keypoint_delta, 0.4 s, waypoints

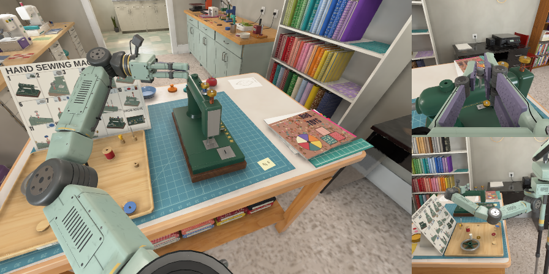R -70 206 525, 100 5 -5, -5 -2 -100, 11. Base. Head -17 43. Camera 481, 0 68 73, 100 0 0

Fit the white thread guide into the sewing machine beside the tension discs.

R534505504501488499502488508 B500500500
